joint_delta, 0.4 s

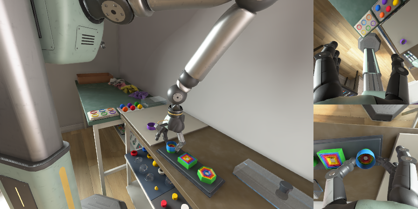R joints 52 99 -118 130 -28 -31 47, 152 -422 45, 1 0 -100, 60 80 1, 42, tips 0 -31 145, 23 78 145, 0 29 146, -23 77 145. L joints 140 31 -112 127 -68 37 -85, 395 115 441, 0 0 -100, 0 -100 0, 126, tips 0 76 145, 23 -74 147, 0 -74 147, -23 -74 147. Torso joints 853. Camera -372 -467 435, 91 21 -36, 24 -97 4

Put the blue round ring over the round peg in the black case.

R489475487477530499494485t500509498i500500500m500488497r500501500
